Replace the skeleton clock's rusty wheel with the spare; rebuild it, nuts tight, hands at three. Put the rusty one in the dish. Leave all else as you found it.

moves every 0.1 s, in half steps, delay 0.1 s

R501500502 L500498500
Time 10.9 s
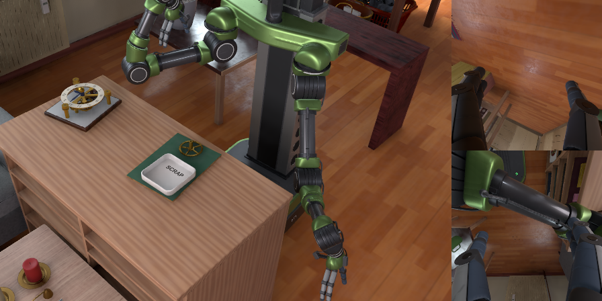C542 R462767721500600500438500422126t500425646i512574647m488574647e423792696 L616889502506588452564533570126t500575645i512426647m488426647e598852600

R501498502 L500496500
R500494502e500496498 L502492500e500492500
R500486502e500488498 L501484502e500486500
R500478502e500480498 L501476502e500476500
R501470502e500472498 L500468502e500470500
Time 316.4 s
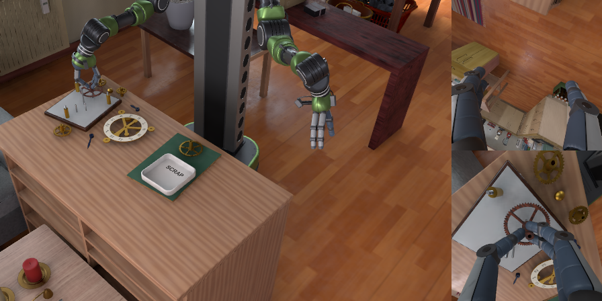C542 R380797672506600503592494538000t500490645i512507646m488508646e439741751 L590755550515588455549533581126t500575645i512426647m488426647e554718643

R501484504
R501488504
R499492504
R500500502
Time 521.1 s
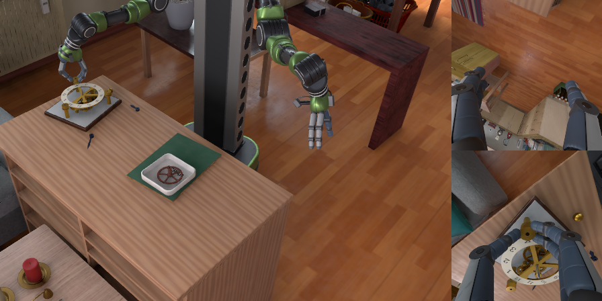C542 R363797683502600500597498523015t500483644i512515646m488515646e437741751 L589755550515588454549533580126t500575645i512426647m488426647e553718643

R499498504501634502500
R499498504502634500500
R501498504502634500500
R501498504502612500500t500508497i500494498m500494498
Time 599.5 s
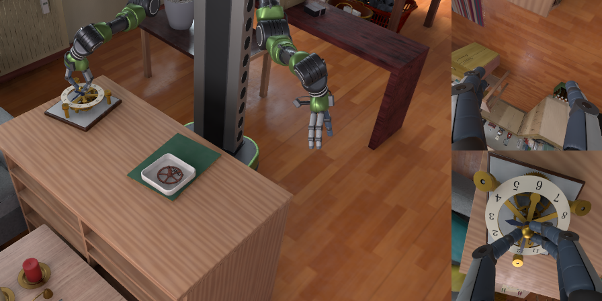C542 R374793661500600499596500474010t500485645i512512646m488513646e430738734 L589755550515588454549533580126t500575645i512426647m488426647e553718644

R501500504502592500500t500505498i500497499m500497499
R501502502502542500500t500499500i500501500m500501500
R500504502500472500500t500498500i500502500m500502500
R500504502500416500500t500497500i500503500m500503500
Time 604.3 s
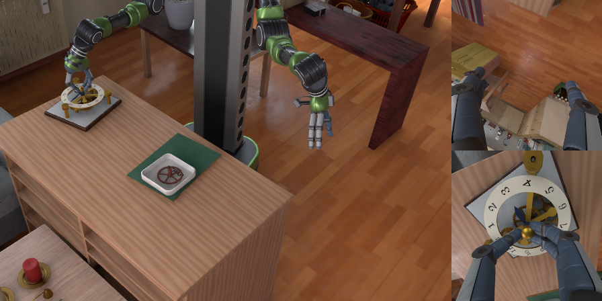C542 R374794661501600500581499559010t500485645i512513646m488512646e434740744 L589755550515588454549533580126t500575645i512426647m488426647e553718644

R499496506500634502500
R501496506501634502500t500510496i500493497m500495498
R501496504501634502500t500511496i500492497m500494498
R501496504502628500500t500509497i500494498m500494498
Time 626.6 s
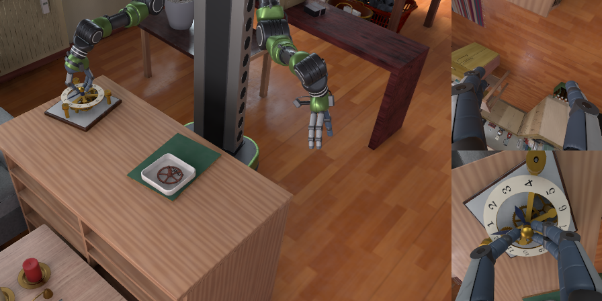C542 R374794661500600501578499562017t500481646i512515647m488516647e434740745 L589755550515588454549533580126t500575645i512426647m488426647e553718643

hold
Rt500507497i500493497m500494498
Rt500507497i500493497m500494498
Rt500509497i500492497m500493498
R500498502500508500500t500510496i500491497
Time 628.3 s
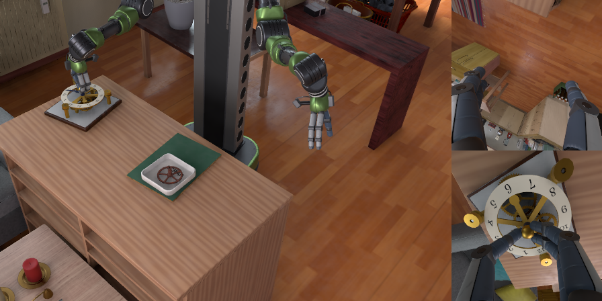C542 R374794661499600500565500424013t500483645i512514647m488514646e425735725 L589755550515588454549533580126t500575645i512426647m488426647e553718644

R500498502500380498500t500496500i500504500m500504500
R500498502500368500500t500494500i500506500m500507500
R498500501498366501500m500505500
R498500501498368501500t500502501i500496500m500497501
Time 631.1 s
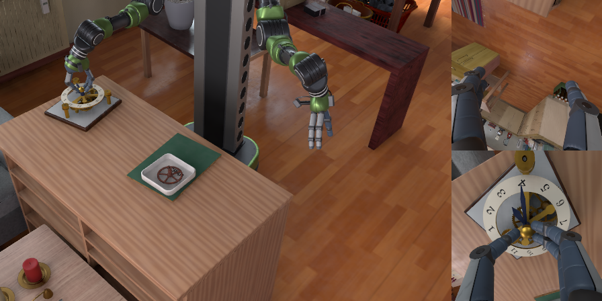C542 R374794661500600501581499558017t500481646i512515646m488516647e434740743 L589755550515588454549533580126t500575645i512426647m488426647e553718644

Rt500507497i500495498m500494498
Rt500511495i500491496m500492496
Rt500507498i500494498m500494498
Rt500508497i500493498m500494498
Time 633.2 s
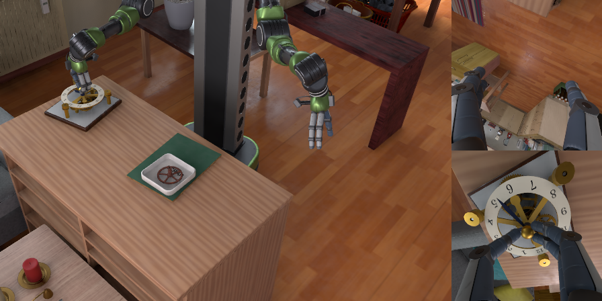C542 R374794661500600500567500426018t500481645i512516646m488516646e426735725 L589755550515588454549533580126t500575645i512426647m488426647e553718644

Rt500499500i500504500m500504500
R500500502498498500500t500499500
R497500503t500499501i500503501m500503501
R497500503500488500500
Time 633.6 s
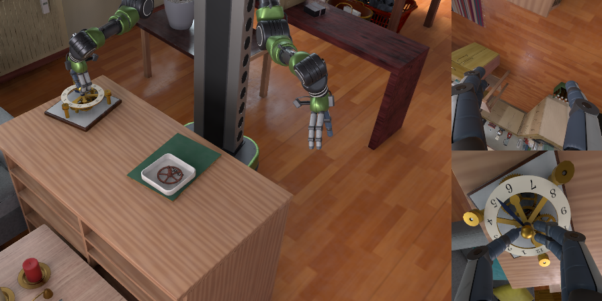C542 R374794661500600500568500426024t500479645i512520646m488520646e426735725 L589755550515588454549533580126t500575645i512426647m488426647e553718644

R497500503500450500500
R498500501500408500500t500499500i500501500m500501500
R500500502500382500500
R500498502500372500500
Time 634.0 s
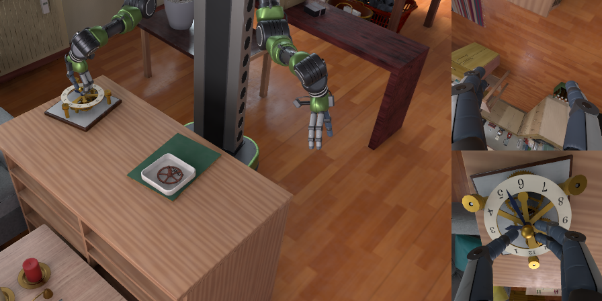C542 R374794661500600500589500455027t500477645i512521647m488521647e428736729 L589755550515588454549533580126t500575645i512426647m488426647e553718644

R500498502498372500500
R500500502498372500500t500505500i500495500m500495500
R500500502498372501500
R498500501498382501500i500495500m500495500
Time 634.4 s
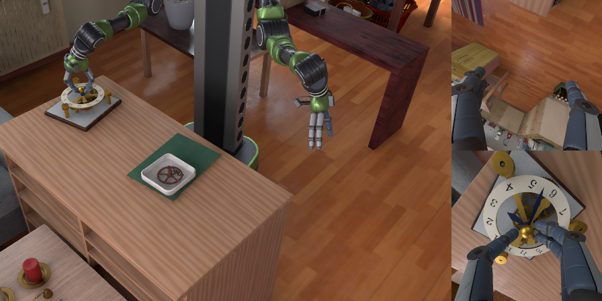C542 R374794661501600500595499532023t500479645i512520647m488520647e433739740 L589755550515588454549533580126t500575645i512426647m488426647e553718644

R496498501498422501500t500505500i500495500m500495500
Rt500504499i500496499m500497499
Rt500510496i500492497m500492497
Rt500515493i500487495m500488495
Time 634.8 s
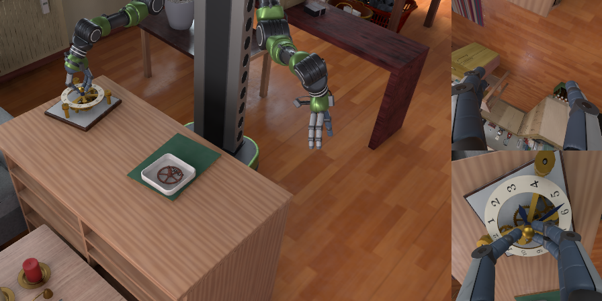C542 R374794660500600500572500570015t500484645i512516647m488516647e434740745 L589755550515588454549533580126t500575645i512426647m488426647e553718643

Ri500487495m500488495
Rt500514494m500488495
hold
R501498504500510500500m500488496
R501498504500548500500
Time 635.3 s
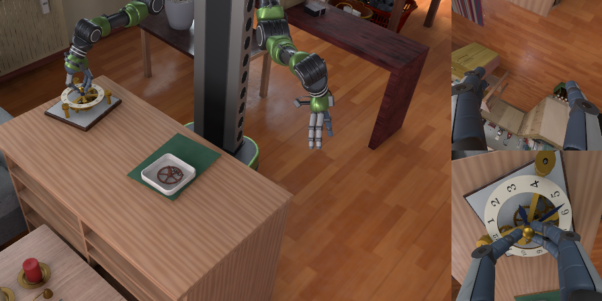C542 R374794660501600500572500570011t500486644i512514646m488514646e434740745 L589755550515588454549533580126t500575645i512426647m488426647e553718644

R501498504500588500500
R499498504500618500500
R499498506500630502500
R499496504500636502500i500492497m500490496
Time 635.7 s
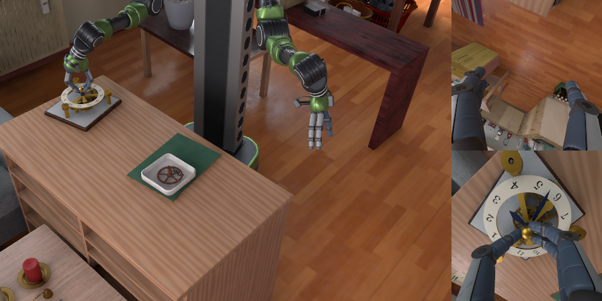C542 R374794661502600500597499524009t500485644i512511645m488513646e433740742 L589755550515588454549533580126t500575645i512426647m488426647e553718644

R500498500500468500500i500495498
Rt500515494m500485494
hold
hold
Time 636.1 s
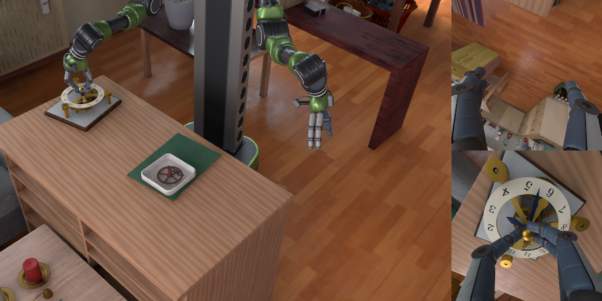C542 R373794661503600500598497520009t500486644i512509645m488515646e432739739 L589754550515588454549533580126t500575645i512426647m488426647e553718644

hold
hold
R502498500500518500500
R502498500498536500500
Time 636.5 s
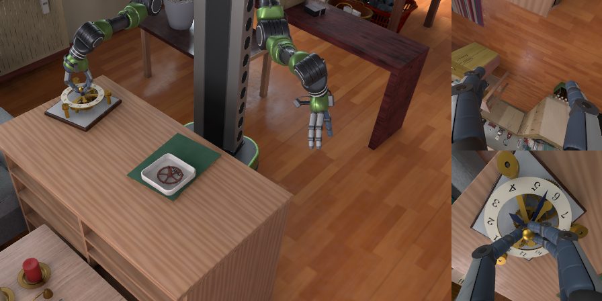C542 R373794661501600500596499527009t500486644i512510645m488515646e433739741 L589755550515588454549533580126t500575645i512426647m488426647e553718643

R502498499500550500500t500514495m500486495
R502498499500550500500t500510496i500497499m500489496
R502498499500536502500t500503499i500499500m500496499
Rt500499500i500502500m500501500
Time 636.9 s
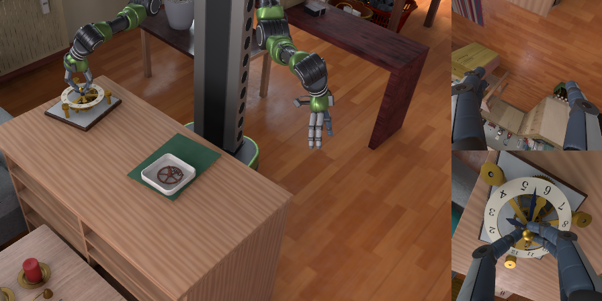C542 R373794662502600500600498502009t500486644i512509645m488515646e432739738 L589754550515588454549533580126t500575645i512426647m488426647e553718643

Rt500498500i500503500m500502500
Rt500497500i500505501m500503500
Rt500496500i500506501m500503500
Rt500494500i500512501m500504500
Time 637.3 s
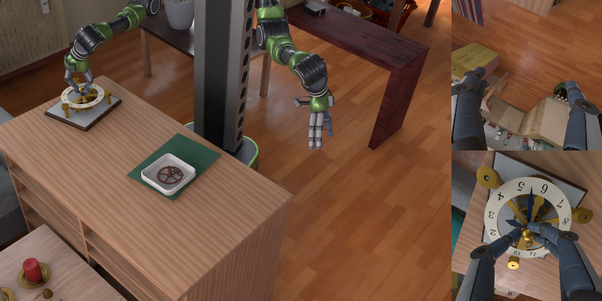C542 R374794662501600500600499494013t500483645i512510644m488518647e432739737 L589755550515588454549533580126t500575645i512426647m488426647e553718643

R500498498t500495501i500514502
Ri500513502
Ri500504501
R500496502
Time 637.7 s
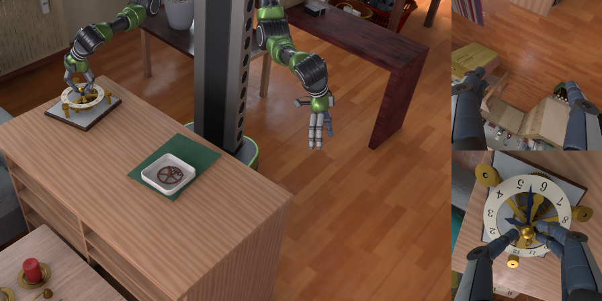C542 R374794661501600500600499495028t500477645i512524647m488521647e431739737 L589755550515588454549533580126t500575645i512426647m488426647e553718643

R499480504i500498500
R499464504t500504500i500496500m500496500
R501460506500498498500t500505500i500495500m500495500
R502468509500492498500t500505500i500495500m500495500
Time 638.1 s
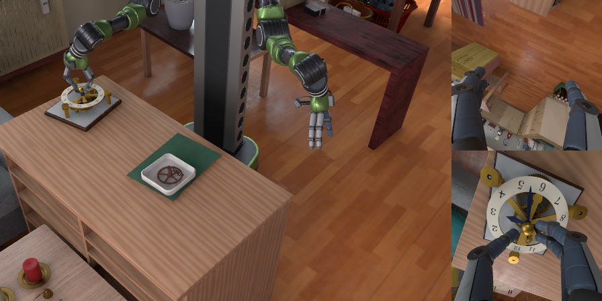C542 R374790661501600499600499495025t500479646i512522647m488520647e431739737 L589755550515588454549533580126t500575645i512426647m488426647e553718644

R502482517500480500500t500504500i500495500m500495500
R503492523500470502500t500502500i500498500m500499500
R503500530500462500500t500507497i500495498m500495498
R504502534500458500500t500502499i500498499m500498499
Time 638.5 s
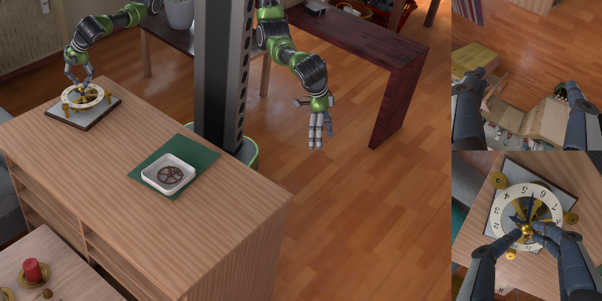C542 R374787664501600500600499508015t500484645i512517647m488516647e433739740 L589755550515588454549533580126t500575645i512426647m488426647e553718644

R504502534500456500500t500507497i500494498m500494498
R506502534498456501500t500510496i500491497m500491497
R506502534498454501500t500513494i500489496m500490496
R506504536500454502500t500494503i500503502m500505502
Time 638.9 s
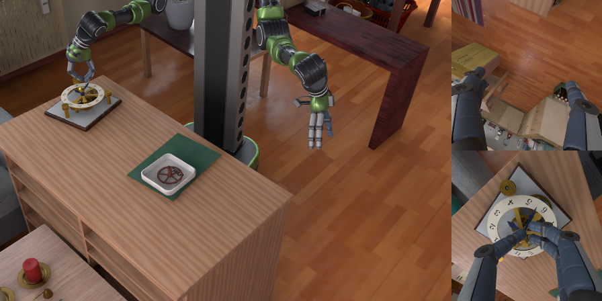C542 R375788669501600500594500534000t500493641i512509644m488508644e436740748 L589755550515588454549533580126t500575645i512426647m488426647e553718644

R504502534500456500500t500489505
R504502534500458500500
R503504530500462500500
R503512523500470500500
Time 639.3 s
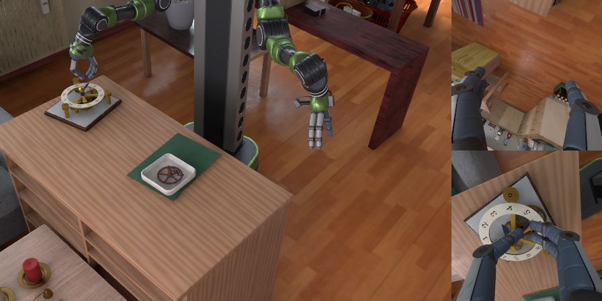C542 R376788675500600500581500559011t500485645i512513646m488514646e441741755 L589755550515588454549533580126t500575645i512426647m488426647e553718643

R501526515500480500500
R502540511
R501542506
R501536504
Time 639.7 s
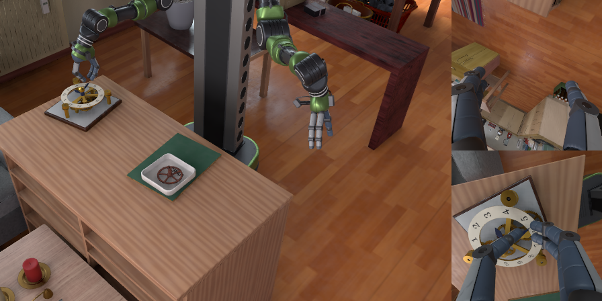C542 R377792677500600500574500568012t500485645i512514646m488514646e443741757 L589755550515588454549533580126t500575645i512426647m488426647e553718643

R500520502
hold
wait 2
R501500502
R505500503
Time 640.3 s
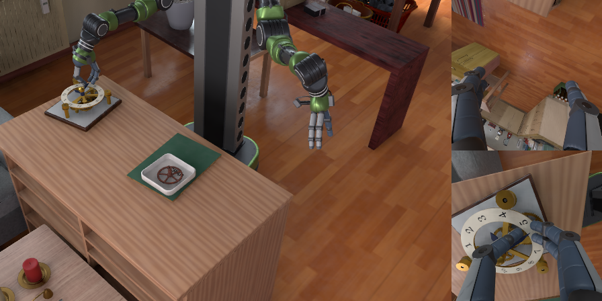C542 R377797677500600500574500568012t500485645i512514646m488514646e443741758 L589755550515588454549533580126t500575645i512426647m488426647e553718643

R510500502498502500500
R512500503
R512500503
R512500503500502502500
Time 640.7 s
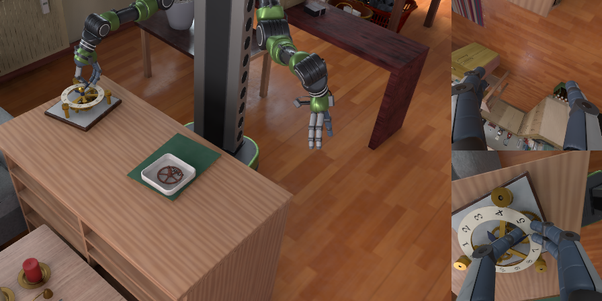C542 R379797677500600499574500567012t500484645i512514646m488514646e444741758 L589755550515588454549533580126t500575645i512426647m488426647e553718643

hold
R505498503500502500500
hold
hold
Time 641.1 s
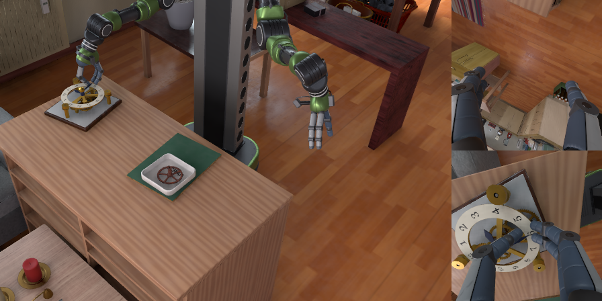C542 R380797678500600499575501566012t500484645i512514646m488514646e444741760 L589755550515588454549533580126t500575645i512426647m488426647e553718643

hold
R513500497
R527500492
R537500484
R538500480
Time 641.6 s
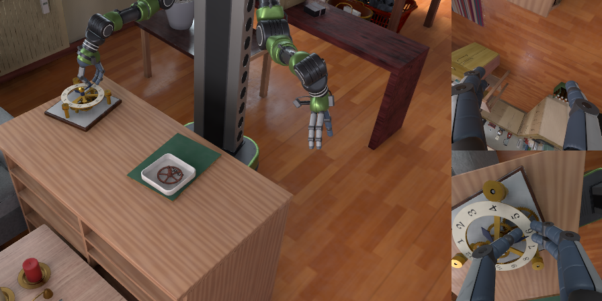C542 R382797677500600500575500566012t500484645i512514646m488514646e444741760 L589755550515588454549533580126t500575645i512426647m488426647e553718643

R531500472
R522500468
R508498467
R499498469
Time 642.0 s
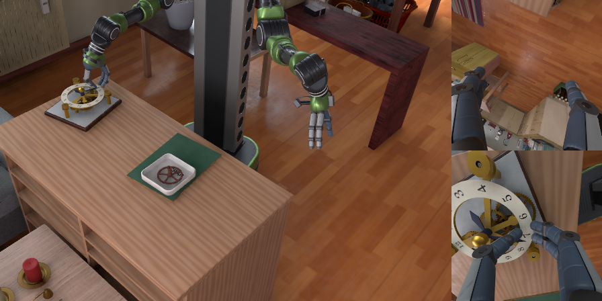C542 R388797672500600500575500566012t500484645i512514646m488514646e444741759 L589755550515588454549533580126t500575645i512426647m488426647e553718643

R490498473
R487500474
R489500475500502500500
R491500475500504500500
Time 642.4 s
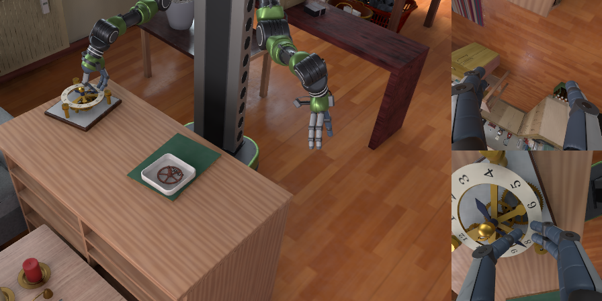C542 R387797667500600500575500566012t500484645i512514646m488514646e441741755 L589755550515588454549533580126t500575645i512426647m488426647e553718643

R496498483500508500500
R496498489500510500500
R499498494498510500500
R499498494498510500500
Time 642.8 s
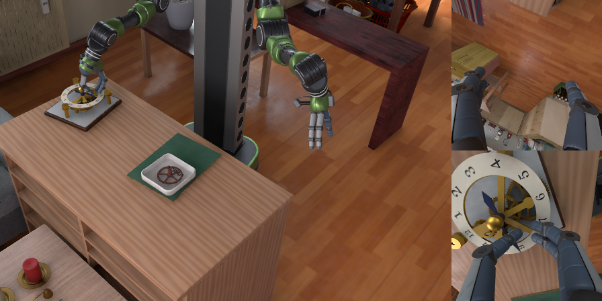C542 R386797662500600500578500563012t500484645i512514646m488514646e439741751 L589755550515588454549533580126t500575645i512426647m488426647e553718643

R499500494500510500500
R499500494500510500500
R502500492500510500500
R502500492500510500500
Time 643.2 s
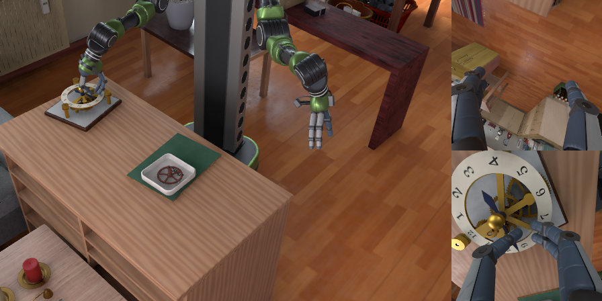C542 R386797661500600500581500558012t500484645i512514646m488514646e438741749 L589755550515588454549533580126t500575645i512426647m488426647e553718643

R500498490500512500500
R498498489500514500500
R499498487500516502500
R499500485500516502500
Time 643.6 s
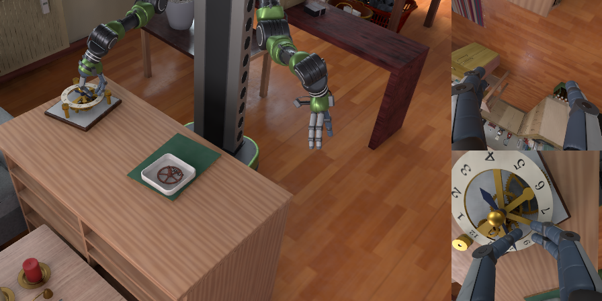C542 R386797659500600500585500553012t500484645i512514646m488514646e437740747 L589755550515588454549533580126t500575645i512426647m488426647e553718643

R499500485500516500500
R497500487500516500500
R498498491
hold
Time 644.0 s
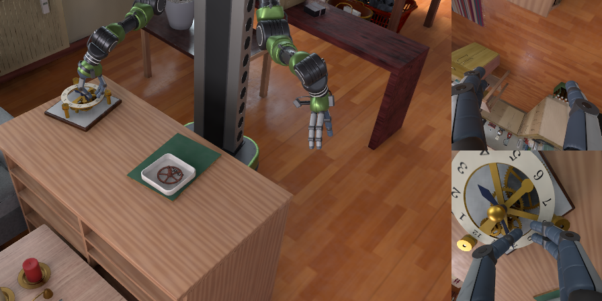C542 R386797656499600500590501543012t500484645i512514646m488514646e436740743 L589755550515588454549533580126t500575645i512426647m488426647e553718643

hold
hold
R497500495498506500500
R496500489498512500500
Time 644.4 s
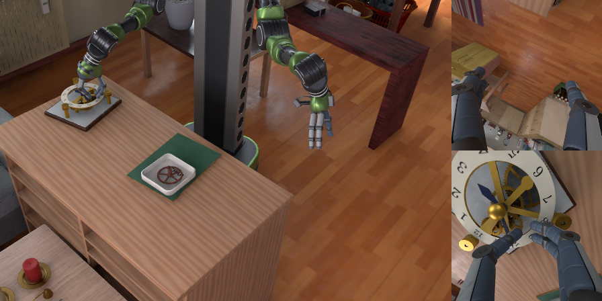C542 R386797655499600500591501541012t500484645i512514646m488514646e436740743 L589755550515588454549533580126t500575645i512426647m488426647e553718644

R493500486500516500500
R491498486500516500500
R491498486500516500500
R489498485500516500500
